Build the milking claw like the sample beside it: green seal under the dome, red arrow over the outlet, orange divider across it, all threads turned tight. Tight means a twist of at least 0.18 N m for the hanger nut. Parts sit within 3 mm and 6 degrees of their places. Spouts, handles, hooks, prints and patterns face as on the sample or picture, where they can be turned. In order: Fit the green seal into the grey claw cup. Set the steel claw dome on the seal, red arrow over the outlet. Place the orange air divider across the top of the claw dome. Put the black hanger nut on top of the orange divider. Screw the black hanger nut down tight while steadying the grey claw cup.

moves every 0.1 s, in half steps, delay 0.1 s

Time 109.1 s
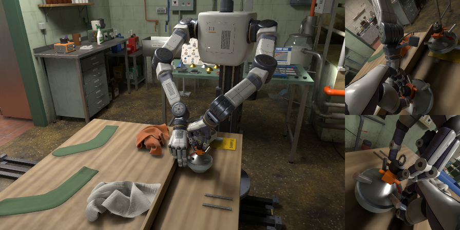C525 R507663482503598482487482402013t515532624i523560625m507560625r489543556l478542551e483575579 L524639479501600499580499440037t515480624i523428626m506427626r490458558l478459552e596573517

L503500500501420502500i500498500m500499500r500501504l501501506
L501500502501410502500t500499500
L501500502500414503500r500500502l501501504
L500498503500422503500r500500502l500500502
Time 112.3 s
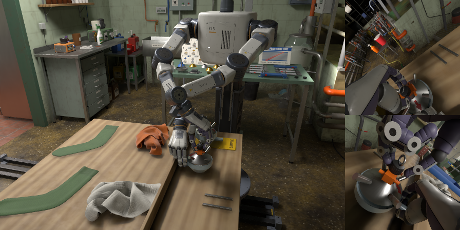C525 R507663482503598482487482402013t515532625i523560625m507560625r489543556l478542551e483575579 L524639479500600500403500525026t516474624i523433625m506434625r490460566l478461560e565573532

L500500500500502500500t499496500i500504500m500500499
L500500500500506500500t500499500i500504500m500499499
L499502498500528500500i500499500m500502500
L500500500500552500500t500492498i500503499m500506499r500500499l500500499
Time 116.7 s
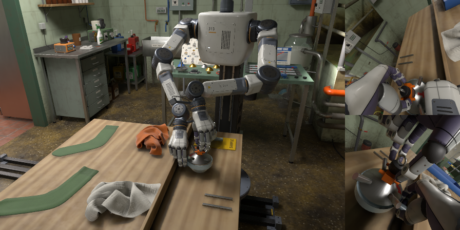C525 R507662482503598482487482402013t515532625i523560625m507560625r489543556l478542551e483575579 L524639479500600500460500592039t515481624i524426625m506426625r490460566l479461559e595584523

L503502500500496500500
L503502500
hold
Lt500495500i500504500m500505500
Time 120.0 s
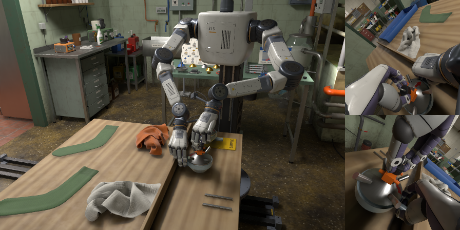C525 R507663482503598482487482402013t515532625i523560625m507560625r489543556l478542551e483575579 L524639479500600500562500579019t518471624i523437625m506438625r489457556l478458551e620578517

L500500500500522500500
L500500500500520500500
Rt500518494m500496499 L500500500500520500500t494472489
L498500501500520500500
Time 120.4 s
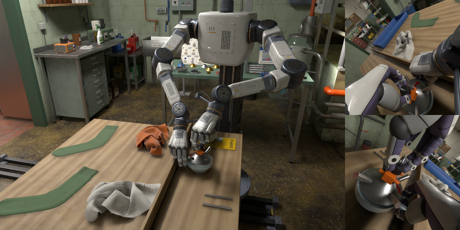C525 R507662482503598482487482402013t516532625i523560625m507560625r489543556l478542551e483575579 L524639479500600499572500569019t517471624i523437625m506438625r489457556l478458551e621577516

L500500500500514500500
hold
hold
hold
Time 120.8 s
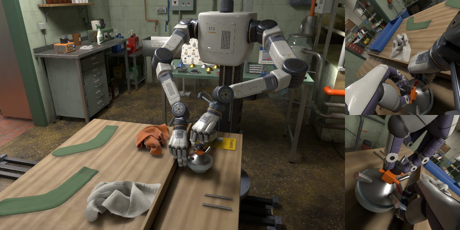C525 R507662482503598482487482402013t516532625i523560625m507560625r489543556l478542551e483575579 L524639479500600499576500565019t516471624i523437625m506438625r489457556l478458551e622576516

L500500503502500499500t497486496i499507498m500508497
L500500503502496499500t501500500i500501500m500501500
L498500501500494500500t500502500i500498500m500498500
L500500500500490500500t500503500i500496500m500495500
L500500500500472500500t499507500i500491500m500489500r500501502l500501501
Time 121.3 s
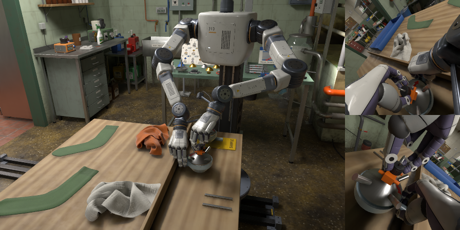C525 R507662482503598482487482402013t515532624i523560625m507560625r489543556l478542551e483575579 L524639479501600500573500568024t517474624i523434625m506435625r489457556l478458551e621577516

L500500500500450500500t498507500m500490500r500502506l501503503
L498500501500432500500t499504500i500496500m500494500r500501504l501502505
L500500500500422500500i500499500m500499500r501503504l501501503e453518508
L499500498500424500500t500499500r500501505l500500502
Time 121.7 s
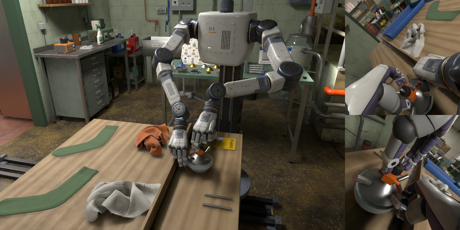C525 R507662482503598482487482402013t515532624i523560625m507560625r489543556l478542551e483575579 L524639479500600500537500593038t515480624i524427625m506426626r490459561l478461555e615581518

L499500498500434500500l500500502
L500502500500460500500r500499504
Rt501517494i498490496m499495497 Ll501500502
L502500499l501500502
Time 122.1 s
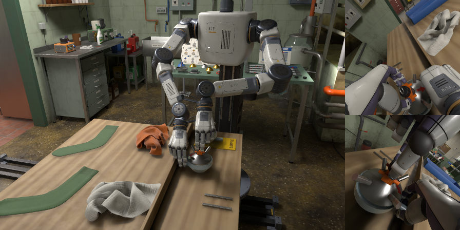C525 R507662482503598482487482402013t515532624i523560625m507560625r489543556l478542551e483575579 L524639479500600500507500600037t515479624i524427625m506427626r490460566l478461557e608583520

hold
Ll500500502
Lt500495500i500504500m500505500l500500501
L498500501
L500500503t500495500i500504500m500506500
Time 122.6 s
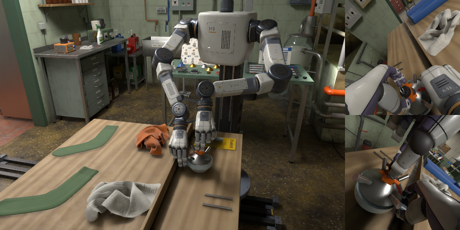C525 R507663482503598482487482402013t515532624i523560625m506561625r489543556l478542551e483575579 L524639479500600500507500600033t515477624i524429625m506429626r490460566l479461559e608583519

L500500503499502498500t500496500i500504500m500506500
Lt500496500i500504500m500506500
Lt499496500i500504500m500506500
Lt499501500i500505500m500500499
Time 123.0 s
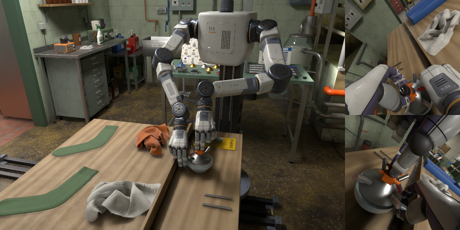C525 R507663482503598482487482402013t515532624i523560625m506561625r489543556l478542551e483575579 L524639479500600500508500600023t515473625i524434625m506435626r490460566l479461559e608583519

Lt500498500i500501500m500502499
L500500500t501486497i499504499m500508497r500500498l500500499
Lt502475492i498509497m500513495r500500497l501500497
hold
Lt502477492i499511497m499513495r500500497l501499497
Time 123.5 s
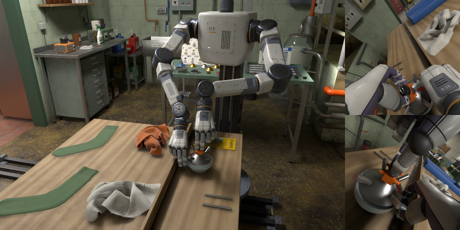C525 R507663482503598482487482402013t515533624i523560625m506561625r489543556l478542551e483575579 L524639479501600500508500600020t515471625i523436625m506436626r490460564l479461558e608583519

Lt503475491i499513496m499515494r500500497
Lt503472489i498514495m499516493r500500497l500500498
L500500500500510500500t504469487i497515494m499517492r500500497l500500498
L500500500500524500500i497514495l500500498
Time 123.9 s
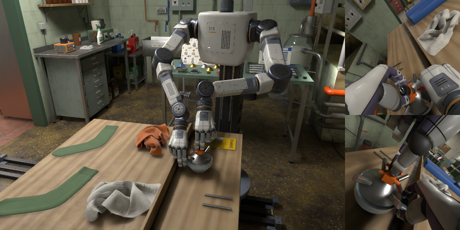C525 R507663482503598482487482402013t515533624i523560625m506561625r489543556l478542551e483575579 L524639479501600500509500600019t515471624i524437625m506437626r490460561l479460555e609583519

L502500499500534500500r500499497l500499498
L502500499501534502500t502472490i498513496m501515494l500499498
L500500500501532502500t500478493i499511497m501511496r500499498l500499498
L499500498500528500500t498478493e520486493
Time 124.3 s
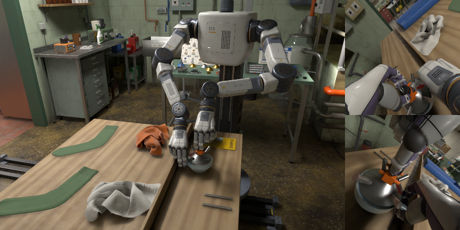C525 R507663482503598482487482402013t515533624i523560625m506561625r489543556l478542551e483575579 L524639479500600500530500595019t519471624i523436625m506438625r490459558l479459552e614582519

L498500501500524500500t497475491i499513496m500512495r499499499l500499499
L498500501500520500500t496472489i498515495m500513494
L498500501500514500500t496470487i498516494m500515493r499499499
Lt495470487r500499499
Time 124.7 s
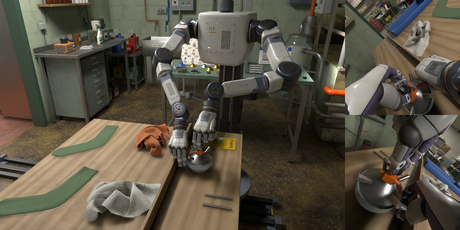C525 R507663482503598482487482402013t515532624i523560625m506560624r489543556l478542551e483575579 L524639479501600500545500589018t521470624i524436625m506438625r490458557l478458551e617580518

L498500501
Lt494471487
hold
Lt495478492i498512496m500511495
L498500501501498502500t498492498i499504499m500504499
L498500501501496502500t500501500i500499500m500499500
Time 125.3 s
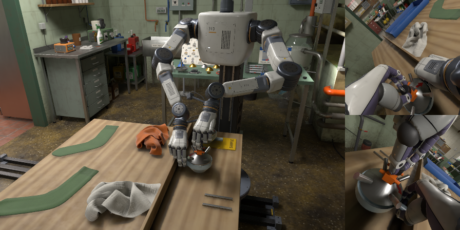C525 R507663482503598482487482402013t515532624i523560625m506560624r489543556l478542551e483575579 L524639479501600499546500589018t521470624i524435625m506438625r490457556l478458551e617580518

L498500501503494500500t500503500i500497500m500497500
L498500501502490499500t500504500i500495500m500494500
L498500501500474500500t496508500i500491500m500488500r500500503l500502504
L500500500500458500500t495507500i500495500m501490499r500501504l500501503
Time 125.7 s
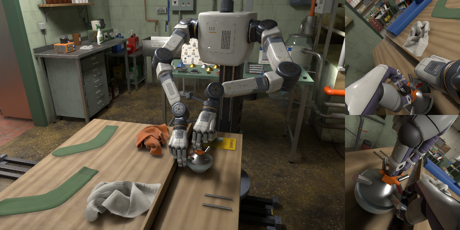C525 R507663482503598482487482402013t515532624i523560625m506560624r489543556l478542551e483575579 L524639479500600500540500592027t521474624i524431625m505434626r490457556l478458551e615581518

L502500499500448500500t495504500m501495500r500502507l501502506
L500500500500450500500r500501504l501500503
L500502500499466498500m500501500r500500504l500500503
L500500500t499500500r500500502l500500502
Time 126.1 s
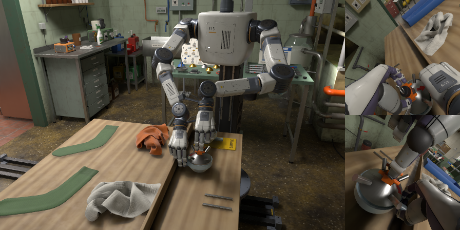C525 R507663482503598482487482402013t515532624i523560625m506561624r489543556l478542551e483575579 L524639479500600501508499600038t516480624i524427625m506426626r490459563l479460557e608584520

Lr500500502
Lr500500502
Ll501500501
Lt500495500i500505500m500505500r500501501l501501501
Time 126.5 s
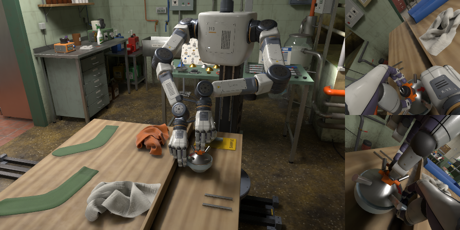C525 R507663482503598482487482402013t515532624i523560625m506561625r489543556l478542551e483575579 L524639479500600500505500600038t515480624i524427625m506427625r490459565l478460559e607584520

hold
Li500505500m500505500
L502500499500502500500t500496500i500505500m500505500
Lt500496500i500505500m500505500
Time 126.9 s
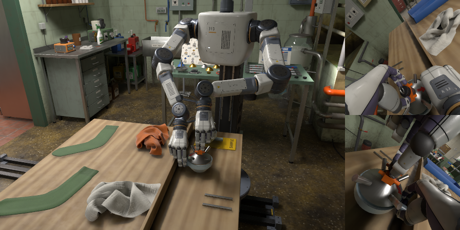C525 R507663482503598482487482402013t515532624i523560625m506561625r489543556l478542551e483575579 L524639479500600500505500600027t515475624i524433625m506433625r490460566l479461559e608583520

Lt500501500i500505500m500505500
Lm500505500
Lt500494499i499503499m500502499
L500502500501502502500t501480495i499507498m500506497r500500498l500499498
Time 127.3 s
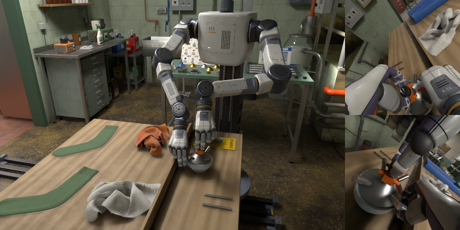C525 R507663482503598482487482402013t515532624i523560625m506561625r489543556l478542551e483575579 L524639479500600500506500600023t516476624i524437626m506438625r490460566l479461559e608583520

Lt502469490i498512496m499510495r500500497l500500497
L500500500500500500500t503468488i498515495m499513494r500500497l501500497
Li497516494m499514494r500500497l501499497
Lr500500497l501499498
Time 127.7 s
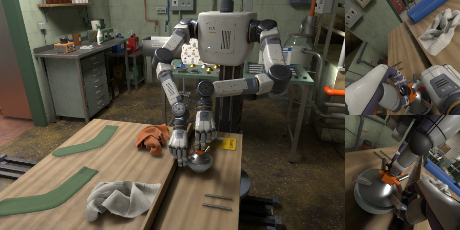C525 R507663482503598482487482402013t515532624i523560625m506561625r489543556l478542551e483575579 L524639479500600500506500600019t515471624i524437625m505437625r490460562l479461556e608584520

Lt504470488r500500497l500500498
L500500500500508500500r500500497l500500498e506492495
L500500500500524500500
L502500499500534500500r500499497l500499498
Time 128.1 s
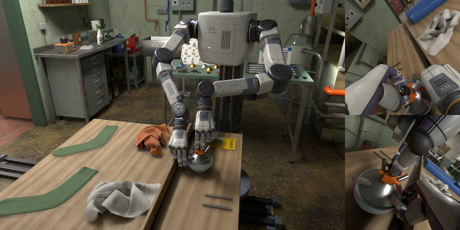C525 R507663482503598482487482402013t515532624i523560625m506561625r489543556l478542551e483575579 L524639479500600500514500599019t515471624i524437625m505438625r490460559l479460553e610582519

Rt503517494i499490497m499494498 L500500500500534500500
L500500500500532500500
L500500500500528500500
L498500501501524502500t499470488i498517494r499499499l500499499
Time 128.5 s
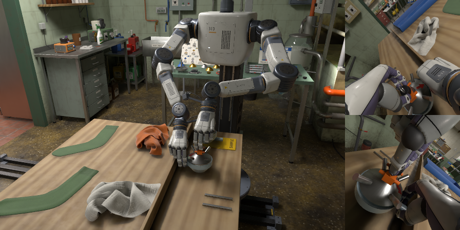C525 R507663482503598482487482402013t515532624i523560625m506560625r489543556l478542551e483575579 L524639479500600500535500594018t519471624i523436625m505439625r490459557l479460552e615581518

L498500501501520502500
L498500501500514500500t496471489i498518494r500499499
hold
Lt495471489r500498499
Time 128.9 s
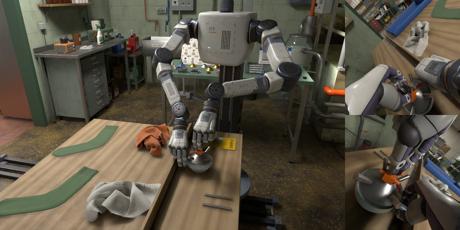C525 R507663482503598482487482402013t515532624i523560625m506560625r489543556l478542551e483575579 L524639479500600500544500590018t520470624i524436626m504439624r490458556l478459551e617581518

hold
Lt494471488
Lt497478492i497514495m501509496
L498500501500498500500t498492498i499505499m501503499
L498500501500496500500t500501500i500499500m500499500r500501500
L500500500500494500500t500503500i501497500m499497500
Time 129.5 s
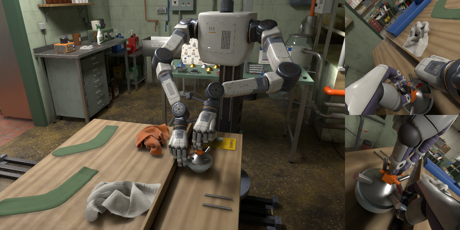C525 R507663482503598482487482402013t515532624i523560625m506560625r489543556l478542551e483575579 L524639479500600500543500590019t521471624i524436626m505439625r490457556l478458551e616581518

L500502500500490500500t500504500i500495500m499495500
L500500500500478500500t497509500i500491499m501490500r500500503l500501504e484500499
L500500500500464500500t496506500i499493500m501489500r500501503l500501503
L502500499500454500500t496504500i500497500m502494500r500502507l501502506
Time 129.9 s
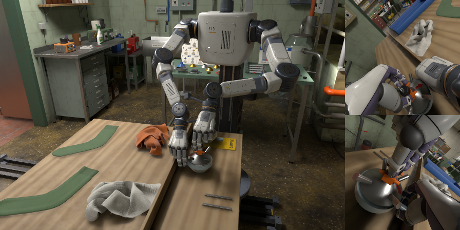C525 R507663482503598482487482402013t515532624i523560625m506560625r489543556l478542551e483575579 L524639479500600500532500595033t519478624i524428625m504430625r490458557l478459553e613581518

Rt501517495 L500500500500456500500t497500500r500501504l500500503
L502500499500472500500i500501500l500500503
Lr500500502l500500502
L500500500500498500500
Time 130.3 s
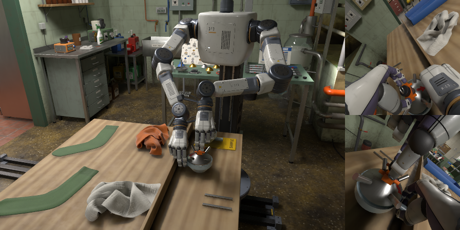C525 R507663482503598482487482402013t515532624i523560625m506560625r489543556l478542551e483575579 L524639479500600500508500600037t516479624i524427626m506427625r490459562l478460557e609583519

L500500500r500500502
Lr500500502l501500501
Lt500495500i500506500m500504501
L499500498
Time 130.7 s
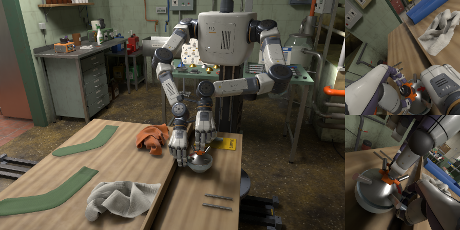C525 R507663482503598482487482402013t515532624i523560625m506560625r489543556l478542551e483575579 L524639479500600500508500600035t515478624i524428626m506427625r490459565l479460559e609583519

Li500506500m500505500
Lt499496500i500506500m500506500l500501501
L500500500502502499500t499496500i500506500m500506500
Lt500499500i500507500m500505500r500500501
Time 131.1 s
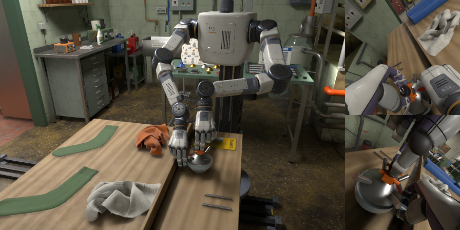C525 R507663482503598482487482402013t515532624i523560625m506560625r489543556l478542551e483575579 L524639479500600500508500600024t515474625i524435626m506434626r490459565l479461560e608583519

Lt500501500i499501500m500506500
Lt501488497i498507498m500505498r500500499l500499499
Lt502475492i498512495m500509495r500500497l501500497
Lt503470490i498514495m500510494
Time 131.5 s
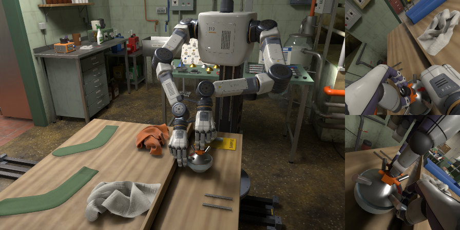C525 R507663482503598482487482402013t515532624i523560625m506560625r489543556l478542551e483575579 L524639479500600501509499600020t515473624i524438626m506437625r490459565l479461559e608583519

L500500500t502477493i498511496m500509496r500500497l501500497
Lr500500497l501500497
hold
Lr500500497l500500498
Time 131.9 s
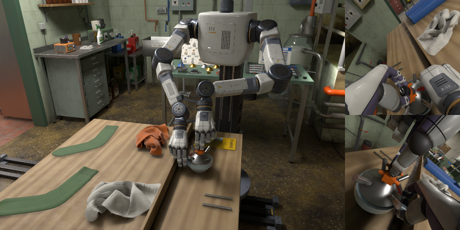C525 R507663482503598482487482402013t515532624i523560625m506560625r489543556l478542551e483575579 L524639479500600501509499600020t515472624i524438626m506437625r491460561l480461555e608583519

L500500500498508501500
L500500500498522501500r499500497l500500498
L500500500500532500500
L500500500500534500500
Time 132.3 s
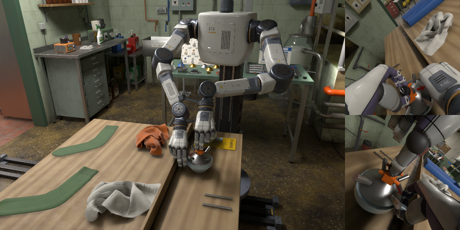C525 R507663482503598482487482402013t515532624i523560625m506560625r489543556l478542551e483575579 L524639479500600500521500598020t516472624i524437626m506437625r490460558l479461553e611583519

L500500500500530500500t501475491i498514495m499510496r500499499l500499499e522486493
L500500500500528500500t500472489i498516494m499511495
L498500501500526500500t499470488i498518494m500512495r500499499l500499499
L498500501500524500500t498471488r500499499l500499499
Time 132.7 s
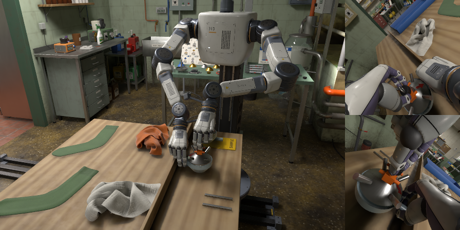C525 R507663482503598482487482402013t515532624i523560625m506560625r489543556l478542551e483575579 L524639479500600500540500592018t519470624i525437626m505438625r490459557l479460552e616580518

L498500501500520500500
L498500501501518502500t495472488i496518493r500499499l500499499
Rt500518494m501496499 L498500501501512502500
hold
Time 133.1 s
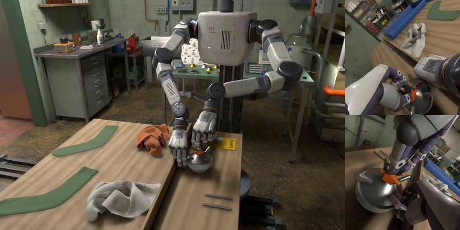C525 R507663482503598482487482402013t515532624i523560625m506560625r489543556l478542551e483575579 L524639479500600500550500586018t520470624i525437626m506438625r490458556l478459551e618580518

hold
Rt500514496i499493498m500497499 Lt497479493i497514496m500509496r500499500
Rt500505499i500498500m500499500 L498500501502502499500t498493498i499505499m500503499
Rt500499500i500501500m500501500 Lt500501500i500499500m500499500r500501500
Rt500497500i500503500m500503500 Lt500503500i500497500m500497500r500501500
Rt500495500i500505500m500505500 Lt499505500i500495500m500494500
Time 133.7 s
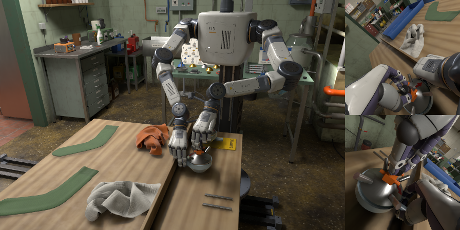C525 R507663482503598482487482402016t515530625i523561626m507561625r489543556l478542551e483575579 L524639479500600500551500586021t521472624i525435626m506437625r490458556l478459551e618579517

Rt500488500i500513500m500512500r500500503l500499501 Lt496515500i500486499m500484500r500501504l500501503
Rt500491500i500510500r500499504l501498505 Lt496512500i499487499m500483499
Rt500495500r501498507l500499504 Lt496507500i499492499m500488499r500501507l501502506
Rr501498506l500499503 Lt497501500m500498500l500500504
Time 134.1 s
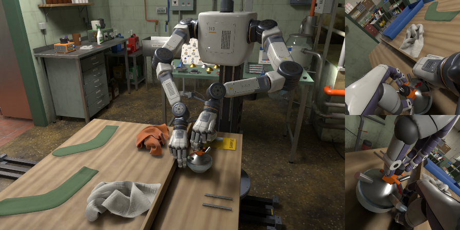C525 R507662482503598482487482402037t515520625i523572626m507572625r490542559l478540554e483575579 L524639479500600500551499586048t518485624i524422625m506421625r490459560l478460554e618579517

Rr500500505l500500502 Lr500500504l500500502
Ri501500500r500500504 Lm500503501l500500502
Rr500500504l501500502 Lr500500502
hold
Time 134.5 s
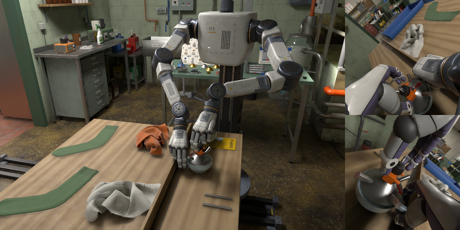C525 R507662482503598482487482402038t515520625i524573626m507573625r490540566l478540557e483575579 L524639479500600500551500586048t515485624i524421625m506422625r490460565l478461558e618579517

Rr500500503l500500502 Ll501500501
hold
Rl500500501 Ll500500501
Rl501499501 L500498500
Rr499500501 L500482500
R500500500 L500462500
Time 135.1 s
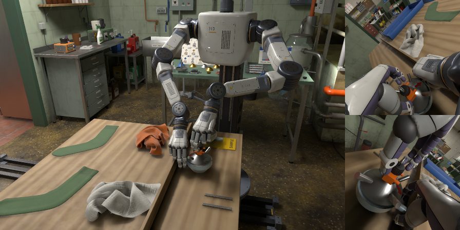C525 R507662482503598482487482402038t515520625i524573626m507573625r490540567l479539560e483574579 L524638479500600500551500586048t515485624i524421625m506422625r490460566l478461559e618579517

R500482503 L503444500500498500500
R495460506r500500499 L510438507500492500500
R479438509 L528428517500480500500e523472490
R460428513 L545426529500468500500e527472492
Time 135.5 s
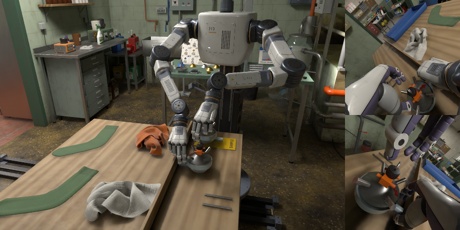C525 R505655483503598482487482402038t515520625i524573626m507573625r490540567l479539560e477569580 L527625481500600500546500589048t515485624i524421625m506422625r490460566l478461559e621574516

R439426512e440442521 L554428537500462500500e531476494
R432436510e444456525 L554440537500464500500e528482497
R439458506e459470522 L545460529502474499500
R455478504e475480514 L532478518502486499500
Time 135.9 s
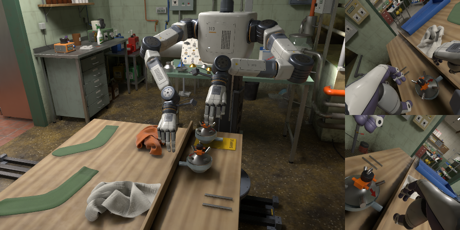C525 R493642485503598482487482402038t515520625i524573626m507573625r490540567l479539560e466560585 L537613488499600500524500597048t515485624i524421625m506422625r490460566l478461559e627570515

R476492501e489490506 L517492509502494499500
hold
hold
hold
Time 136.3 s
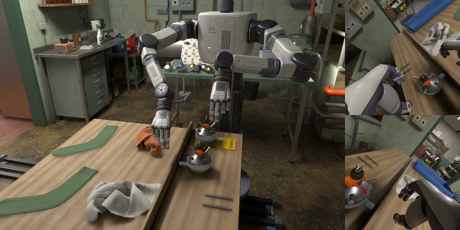C525 R490641485503598482487482402038t515520625i524573626m507573625r490540567l479539560e464558585 L539612489500600500521500598048t515485624i524421625m506422625r490460566l478461559e628570515

hold
hold
hold
hold
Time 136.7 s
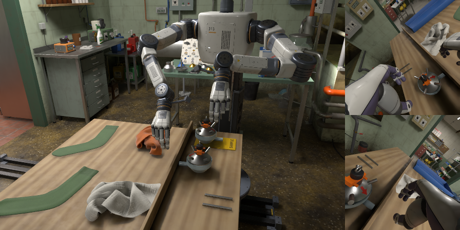C525 R490641485503598482487482402038t515520625i524573626m507573625r490540567l479539560e464558585 L539612489500600500521500598048t515485624i524421625m506422625r490460566l478461559e628570515

hold
hold
hold
hold
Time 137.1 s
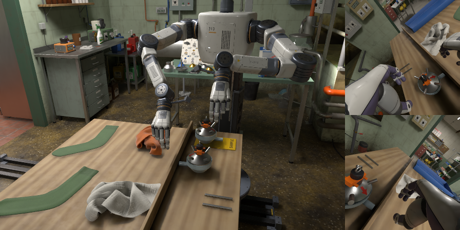C525 R490641485503598482487482402038t515520625i524573626m507573625r490540567l479539560e464558585 L539612489500600500521500598048t515485624i524421625m506422625r490460566l478461559e628570515

done
